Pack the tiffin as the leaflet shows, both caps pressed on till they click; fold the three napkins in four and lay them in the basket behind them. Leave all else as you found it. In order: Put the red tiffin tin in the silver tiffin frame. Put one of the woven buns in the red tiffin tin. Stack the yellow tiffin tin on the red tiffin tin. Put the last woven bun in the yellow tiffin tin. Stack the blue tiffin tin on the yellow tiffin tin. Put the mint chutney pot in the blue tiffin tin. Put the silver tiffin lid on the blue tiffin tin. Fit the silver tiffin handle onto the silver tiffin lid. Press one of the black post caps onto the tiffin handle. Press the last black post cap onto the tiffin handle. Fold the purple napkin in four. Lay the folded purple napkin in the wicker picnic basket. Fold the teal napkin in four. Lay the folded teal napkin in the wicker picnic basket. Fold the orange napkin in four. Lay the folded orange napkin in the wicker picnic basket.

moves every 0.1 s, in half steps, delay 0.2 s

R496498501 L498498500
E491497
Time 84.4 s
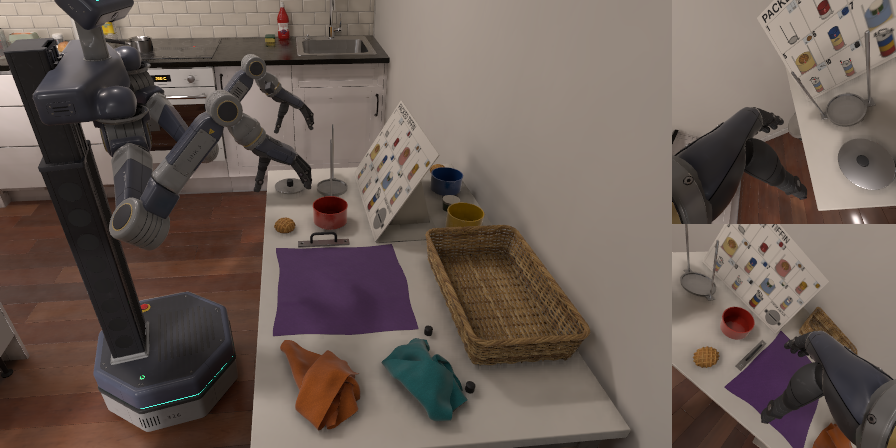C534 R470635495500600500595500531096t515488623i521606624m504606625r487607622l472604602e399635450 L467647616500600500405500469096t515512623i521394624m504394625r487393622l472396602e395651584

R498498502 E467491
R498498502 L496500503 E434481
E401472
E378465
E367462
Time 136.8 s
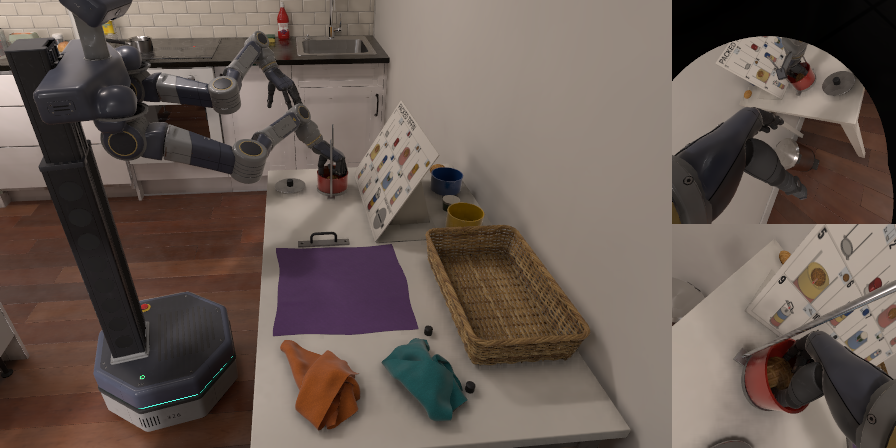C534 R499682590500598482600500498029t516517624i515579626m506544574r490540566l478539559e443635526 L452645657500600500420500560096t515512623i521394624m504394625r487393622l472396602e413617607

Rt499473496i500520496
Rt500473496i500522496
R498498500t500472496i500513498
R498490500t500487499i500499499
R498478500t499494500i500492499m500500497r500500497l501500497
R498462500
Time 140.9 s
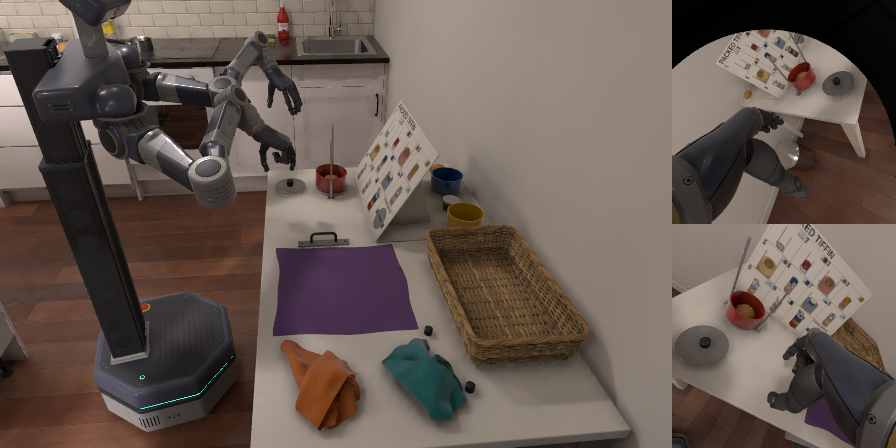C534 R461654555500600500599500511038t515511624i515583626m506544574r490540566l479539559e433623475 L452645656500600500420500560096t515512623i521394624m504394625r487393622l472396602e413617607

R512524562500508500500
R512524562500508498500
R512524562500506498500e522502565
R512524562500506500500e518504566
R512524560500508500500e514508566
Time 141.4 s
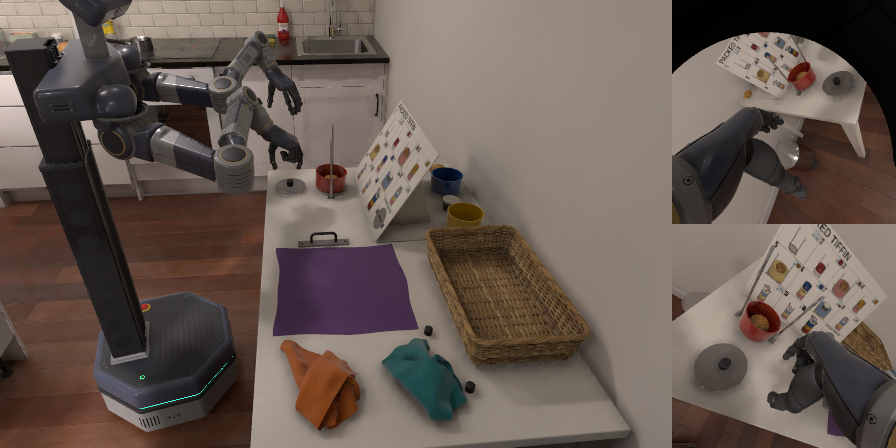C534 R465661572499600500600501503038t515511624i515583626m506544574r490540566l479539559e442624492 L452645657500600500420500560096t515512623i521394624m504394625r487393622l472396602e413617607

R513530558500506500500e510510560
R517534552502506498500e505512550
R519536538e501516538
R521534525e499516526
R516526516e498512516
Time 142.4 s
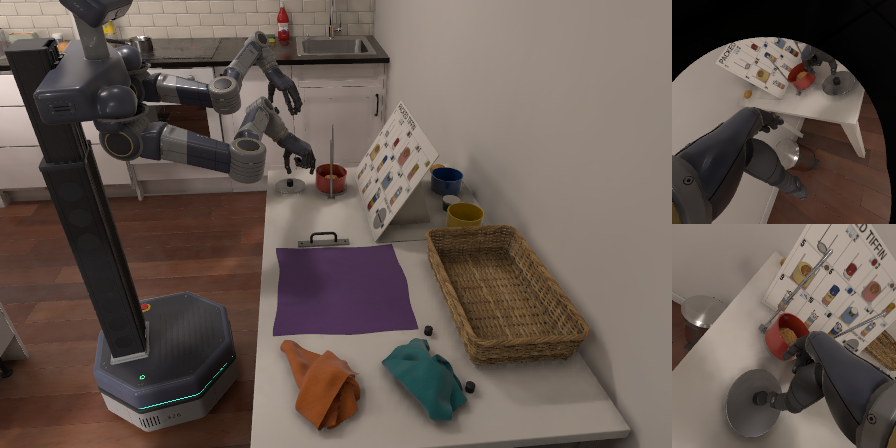C534 R473675591500600500600500497038t515511624i515583626m506544574r490540566l479539559e445628513 L452645657500600500420500560096t515512623i521394624m504394625r487393622l472396602e414617607

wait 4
R498500498
hold
R500500500
R502500500
R504500500
R504500498
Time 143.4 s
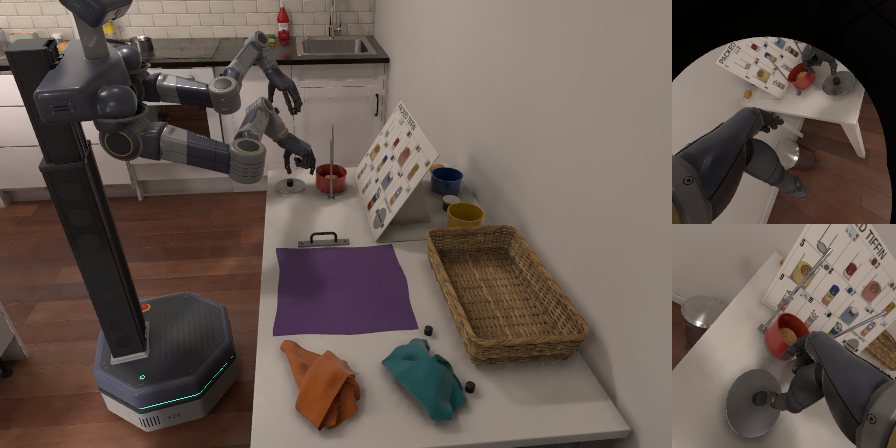C534 R473675591500600500600500497038t515511624i515583626m506544574r490540566l479539559e445628512 L452645657500600500420500560096t515512623i521394624m504394625r487393622l472396602e414617607

R504500498
R504500500
R504500500498498500500
R504502500
R504502500500500500500i500502499
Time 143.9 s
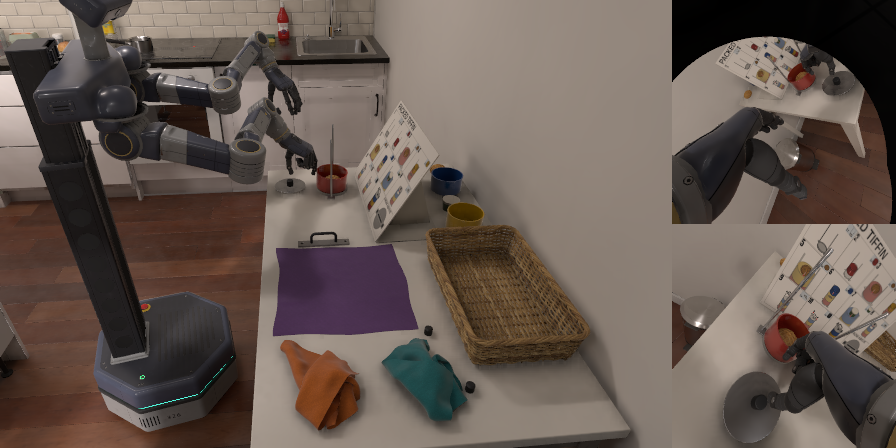C534 R474675591500600500600500497037t515511624i515583626m506544574r490540566l479539559e445628512 L452645657500600500420500560096t515512623i521394624m504394625r487393622l472396602e414617607

R506504500
R506504498i500505499
R506504498i500507500
Ri500509500
R504504500
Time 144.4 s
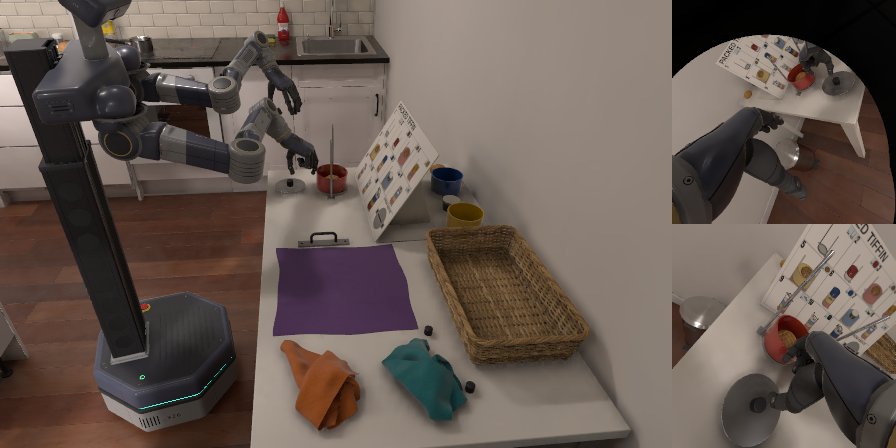C534 R475675591500600500600500498035t515510624i515578625m506544574r490540566l479539559e445628512 L452645657500600500420500560096t515512623i521394624m504394625r487393622l472396602e413617607

hold
R500500498
hold
Ri500502501
hold
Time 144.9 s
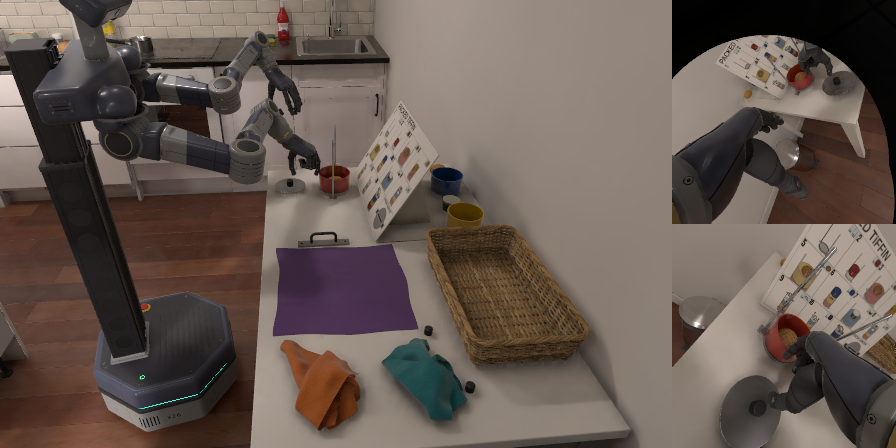C534 R476676591500600500600500498039t515510624i515585625m506544574r490540566l479539559e445628512 L452645657500600500420500560096t515512623i521394624m504394625r487393622l472396602e414617607

R492498498
R484494496
R472488493500498500500i500499500
R466480483i500497499
R467472467502496500500e499486464
R473466455500494500500i500499500e497486454
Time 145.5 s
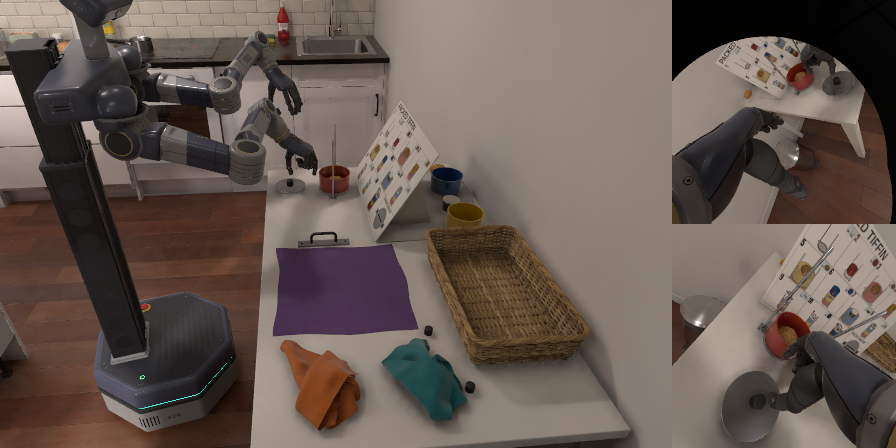C534 R474675590500600500600500498040t515510624i515586626m506544574r490540566l479539559e445628511 L452645657500600500420500560096t515512623i521394624m504394625r487393622l472396602e414617607

R477466449500494500500e493490450
R479466449500494500500e491490450
R479464449500492500500e489488448
R477464451500492502500e487488448
R477466451498494502500e487486450
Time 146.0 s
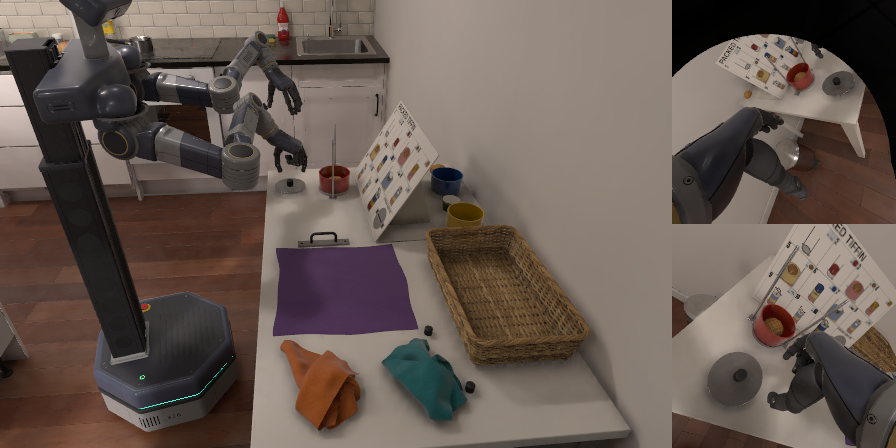C534 R466666578500600501600499503038t515510624i515584626m506544574r490540566l479539559e444625499 L452645657500600500420500560096t515512623i521394624m504394625r487393622l472396602e413617607

R477464451498494500500
R477466449500494500500
R479466451500492500500
R479468455
R481472462498496502500
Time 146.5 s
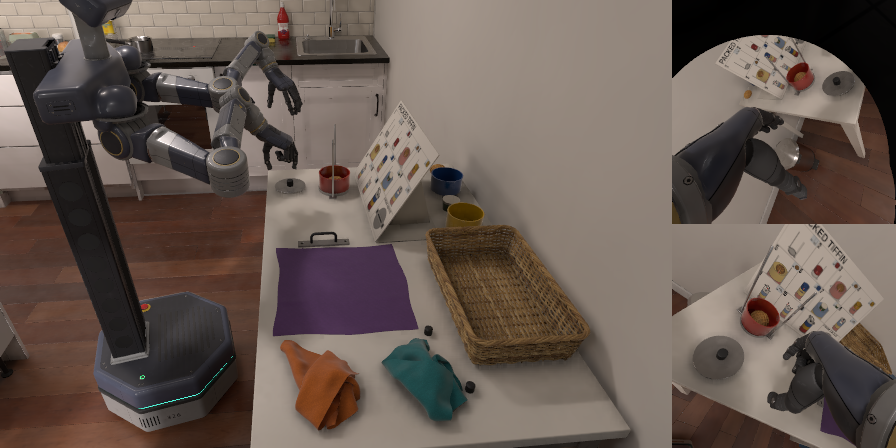C534 R460657564500600501600500510038t515510624i515584626m506544574r490540566l479539559e439622485 L452645657500600500420500560096t515512623i521394624m504394625r487393622l472396602e414617607

R487482474500496502500
R492488484500496500500
hold
hold
hold
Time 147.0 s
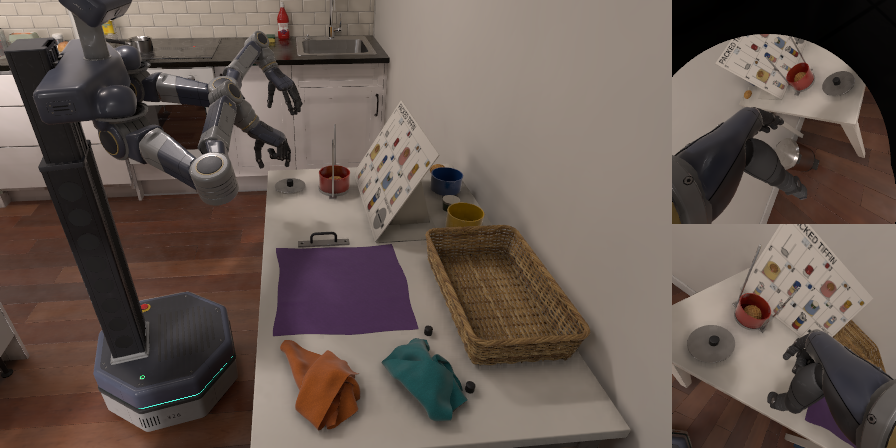C534 R457651555500600500599500515038t515510624i515584626m506544574r490540566l479539559e434621476 L452645656500600500420500560096t515512623i521394624m504394625r487393622l472396602e414617607

hold
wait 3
R496494502e502490502 L498496500
R496484502e500478500 L498484500e500486502
R498468500e500468500 L496468500e500468502
R498456500e500460502 L496454500e500458502
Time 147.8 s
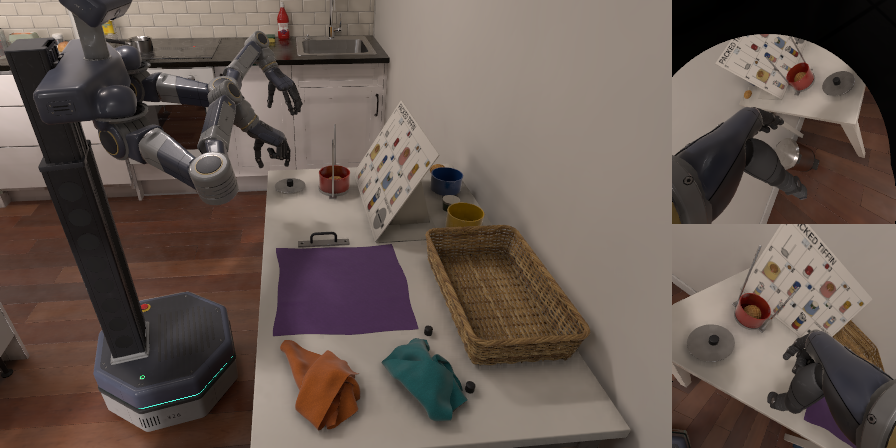C534 R457650555500600500599500515038t515510624i515584626m506544574r490540566l479539559e434620476 L452645656500600500420500560096t515512623i521394624m504394625r487393622l472396602e414617607

R496446500e502454504 L496446500e500454504
R498446500e502452502 L498448502e500452504
R498456500e500460502 L498458502e500458502
R498460500e500462502 L498460500e500460502
R498458500e500458502 L498458500e500458502
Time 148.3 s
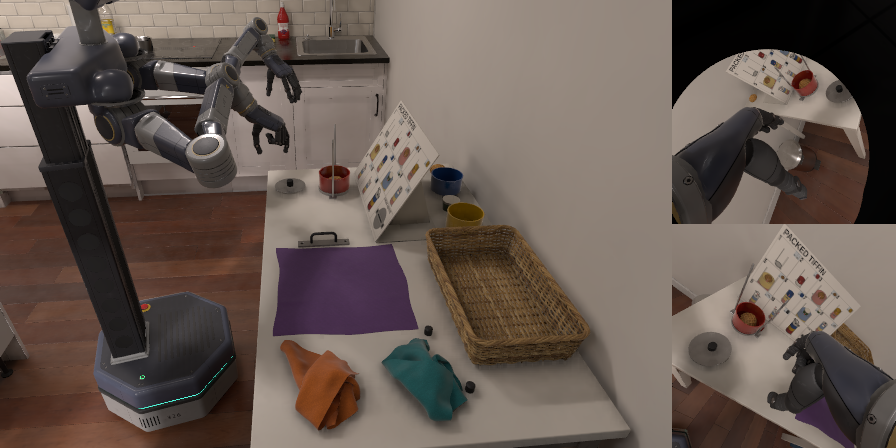C534 R457638555500600500599500515038t515510624i515584626m506544574r490540566l479539559e435609476 L452633656500600500420500560096t515512623i521394624m504394625r487393622l472396602e414606608

R498456500e500456502 L496456500e500458502
R496460500e500458500 L496460500e500460500
R496472502e500468500 L498472500e500468500
R498486502e500484500 L498486500e500482500
hold
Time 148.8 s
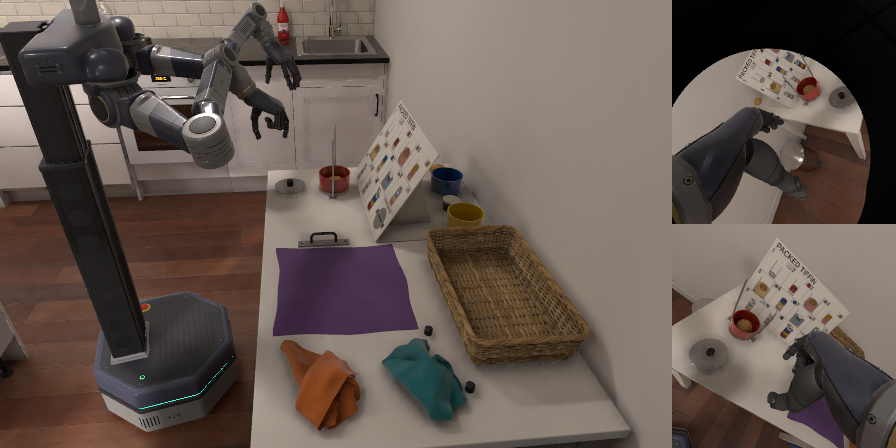C534 R457627555500600500599500515038t515510624i515584626m506544574r490540566l479539559e434597476 L452622657500600500420500560096t515512623i521394624m504394625r487393622l472396602e414594608

hold
hold
hold
hold
L496500502
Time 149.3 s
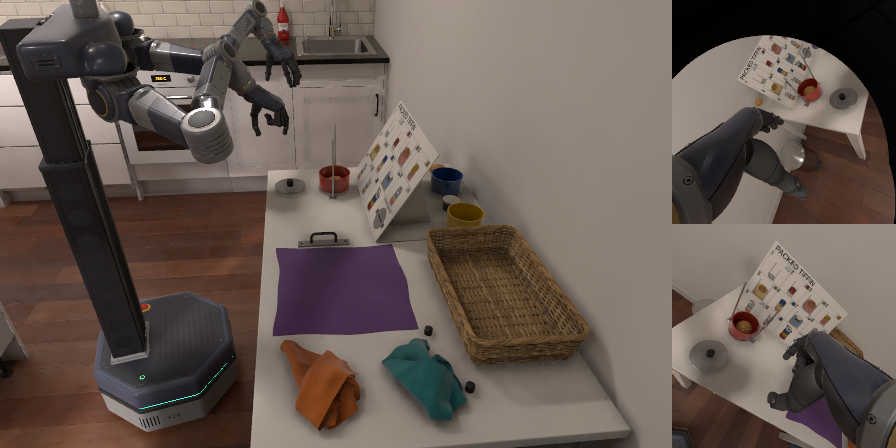C534 R457626555500600500599500515038t515510624i515584626m506544574r490540566l479539559e434595476 L452620657500600500420500560096t515512623i521394624m504394625r487393622l472396602e414592607

L496502506500496500500
L494506514502492500500e500512510
L493510522502490500500e498526512
L491514530502486500500e499532520
L487516536504482500500e497538520
L485518540504478500500e495544524
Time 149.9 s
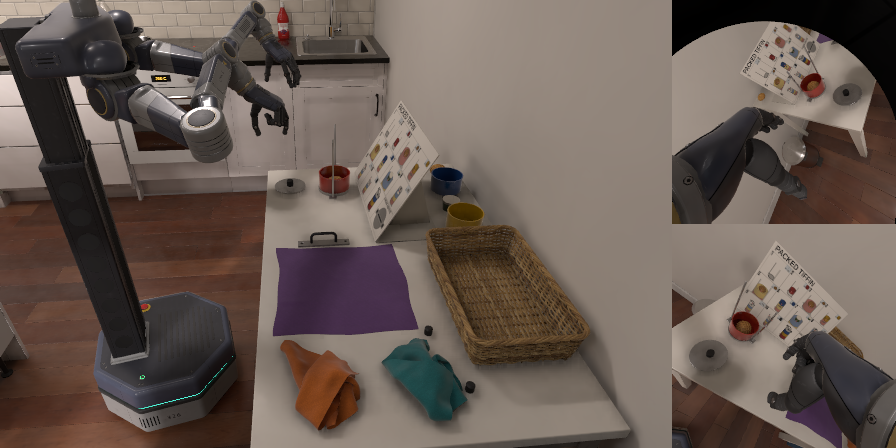C534 R457625555500600500599500515038t515510624i515584626m506544574r490540566l479539559e434595476 L451622660500600501416499555096t515512623i521394624m504394625r487393622l472396602e413595609

L483522544504476500500e493548528
L479526549506474500500e489556532
L477526551506474500500e483562534
L473528551506474498500e477566539
L471532549506474498500e469572539
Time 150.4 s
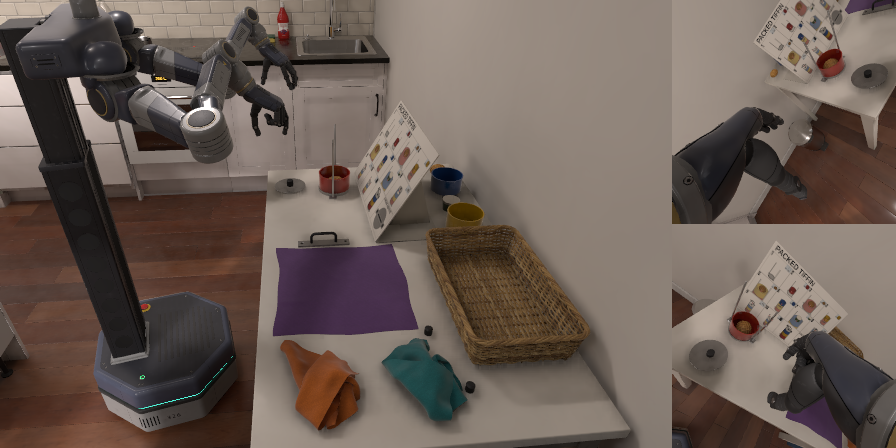C534 R457626555500600500599500515038t515510624i515584626m506544574r490540566l479539559e434595476 L447628672499600505406497535096t515512623i521394624m504394625r487393622l472396602e412608616

L469534545504474498500e461576539
L467534539504474496500e455576537
L465534535504476494500e447576535
L461528537506478492500e435576542
L451510545512482488500e425570550
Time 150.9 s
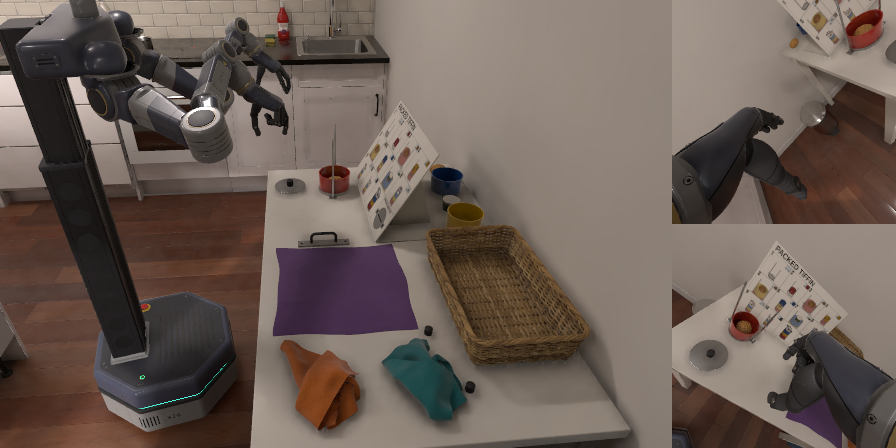C534 R457626555500600500599500515038t515510624i515584626m506544574r490540566l479539559e434595476 L440637685500600510401499511096t515512623i521394624m504394625r487393622l472396602e402627626

L445486549518488482500e423558556
L443468543521494479500e425544554
L447464533522498481500e427536550
L453468523520500485500e429528546
L456476519514500490500e431522542
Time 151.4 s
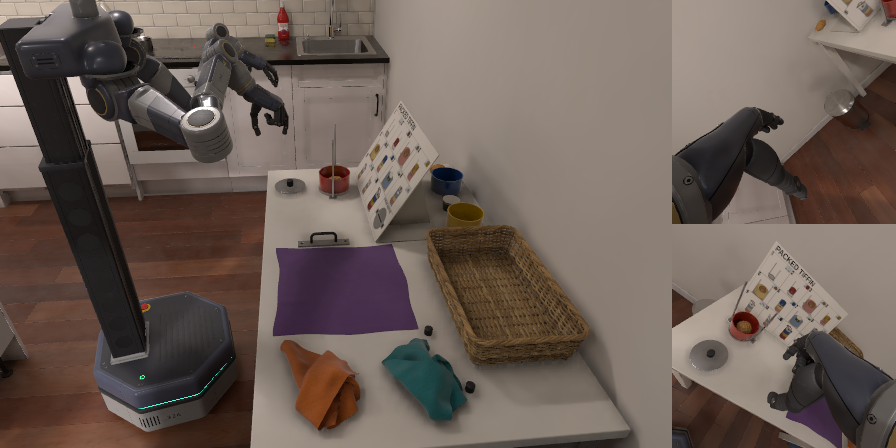C534 R457625556500600500599500515038t515510624i515584626m506544574r490540566l479539559e434595476 L427635697512596524401513499096t515512623i521394624m504394625r487393622l472396602e383645639

L460484519510498494500e433514540
L462494519e435510538
L464502519500498500500e435506534
L464508515498498500500e435506528
L462514509496496500500e434506520
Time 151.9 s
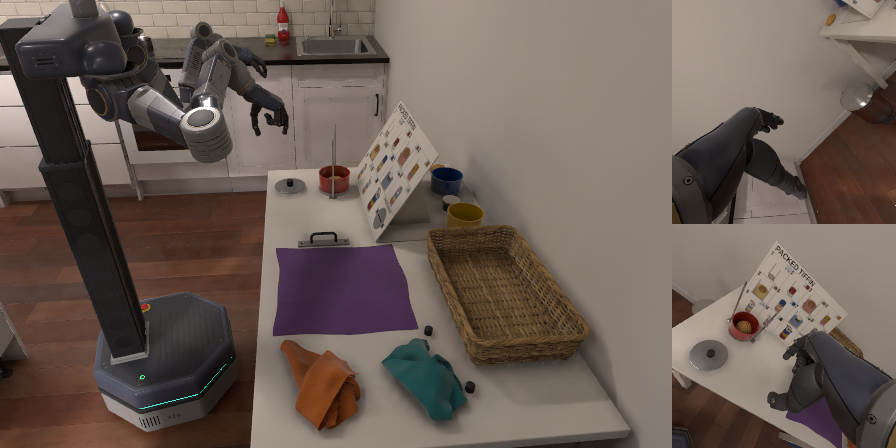C534 R457625556500600500599500515038t515510624i515584626m506544574r490540566l479539559e434595476 L416631703518592534402519500096t515512623i521394624m504394625r487393622l472396602e364650651

L464518503494496500500e436506514
L464522497492498500500e438504508
L466524493490498500500e440504504
L468526491488498500500e444502499
L470528489486498500500e448502495
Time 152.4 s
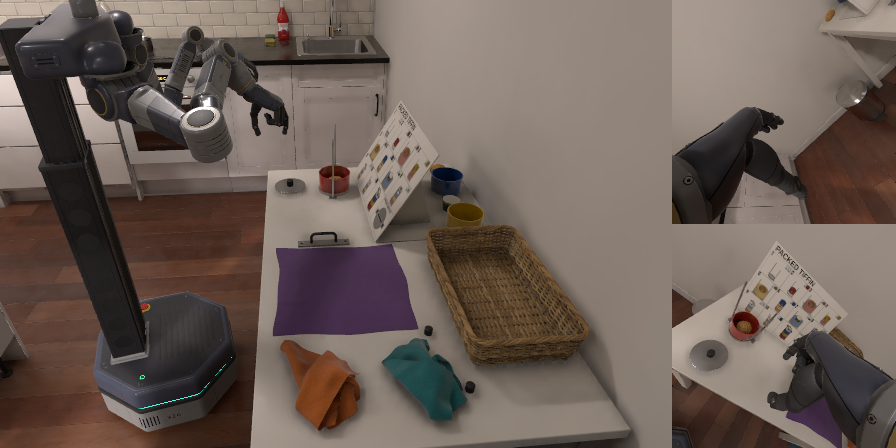C534 R457625556500600500599500515038t515510624i515584626m506544574r490540566l479539559e434595476 L407636704516594529402518496096t515512623i521394624m504394625r487393622l472396602e346652655

L470528487486498500500e452502493
L472526485486498500500e454502491
L476524483486498498500e460500489
L479522481486498498500e464500487
L482520482486498498500e470500489
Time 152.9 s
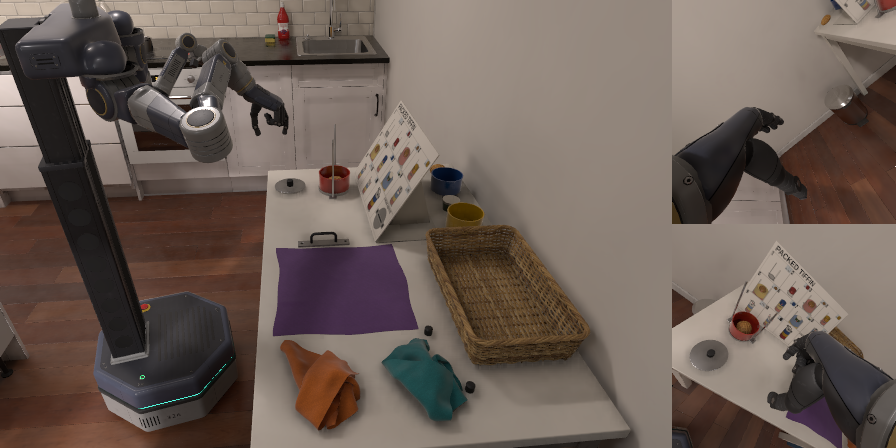C534 R457625556500600500599500515038t515510624i515584626m506544574r490540566l479539559e434595476 L399644701516597518402517492096t515512623i521394624m504394625r487393622l472396602e332653654

L482516484488496498500e474500489
L484514484488498498500e478500489
L488512484490498498500e482500490
L490510488492498500500e486500492
L492506490494498500500e490500496
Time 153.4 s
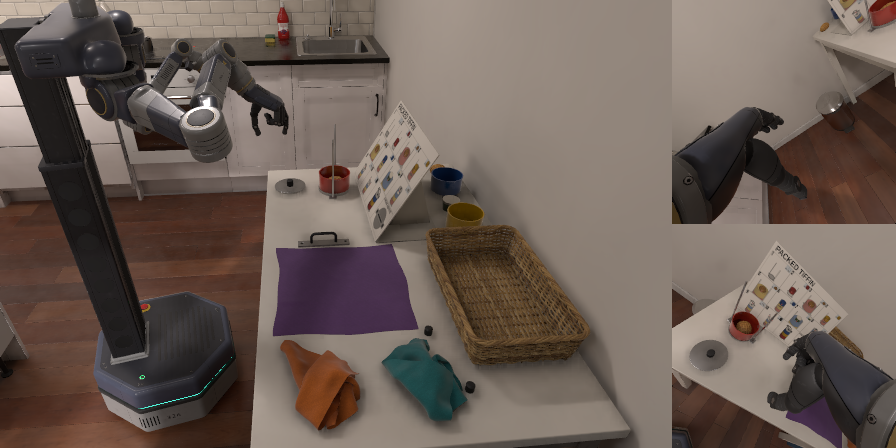C534 R457625556500600500599500515038t515510624i515584626m506544574r490540566l479539559e434595476 L395649696517598506402518488096t515512623i521394624m504394625r487393622l472396602e323653650

L494504494e492500498
L496502496498500498500
R498498498
L498498500500500500500
hold
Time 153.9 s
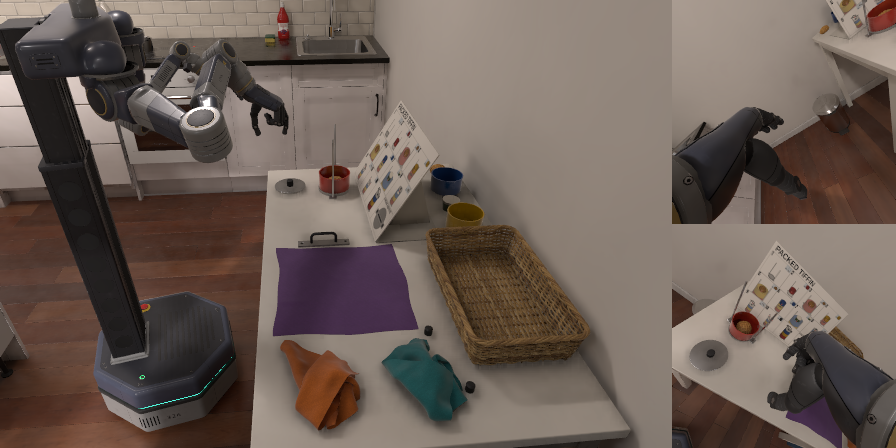C534 R457625556500600500599500515038t515510624i515584626m506544574r490540566l479539559e434595476 L394651694517598502403518486096t515512623i521394624m504394625r487393622l472396602e321654648

hold
hold
hold
L500498496
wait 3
R498500494500496500500
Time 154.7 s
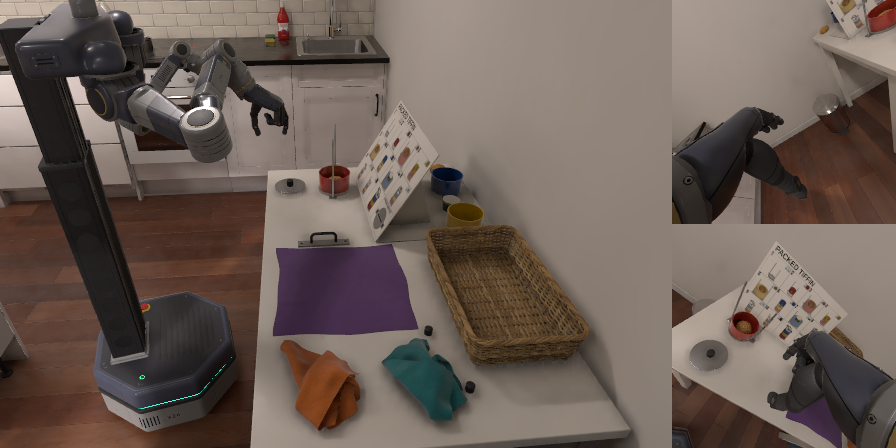C534 R457625556500600500599500515038t515510624i515584626m506544574r490540566l479539559e434595476 L394650694517598502403517486096t515512623i521394624m504394625r487393622l472396602e321654648

R498500488502492498500
R497500478502486498500
R497500470504478498500
R499502462504470498500
R499502458504466496500
